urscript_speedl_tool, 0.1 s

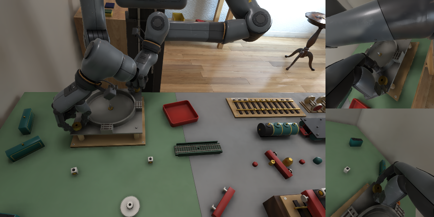R -217 434 342, -1 100 0, -92 -1 -38, 8, tips 15 29 123, 25 63 125, 6 44 71, -13 40 63. L -57 431 523, 1 100 -2, 46 1 89, 12, tips 17 -26 123, 25 -65 125, 6 -45 64, -14 -43 57. Base. Camera 510, 6 71 70, 100 -9 0

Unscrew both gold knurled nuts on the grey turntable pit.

speedl(in_tool([-0.004, 0.007, -0.002, 0.02, -0.04, -1.69]), a=5) # right
rq_move(255) # right
set_thumb([0.000, 0.000, 0.000]) # right
set_index([0.000, 0.000, 0.000]) # right
set_middle([0.000, 0.001, -0.016]) # right
set_ring([0.000, 0.000, -0.016]) # right
speedl(in_tool([-0.001, 0.004, 0.004, -0.07, 0.01, 1.69]), a=5) # left
rq_move(210) # left
set_thumb([0.000, 0.013, 0.000]) # left
set_index([0.000, -0.014, 0.000]) # left
set_middle([0.000, 0.000, 0.000]) # left
set_ring([0.000, 0.000, 0.000]) # left
set_base([0.000, 0.000, 0.00])
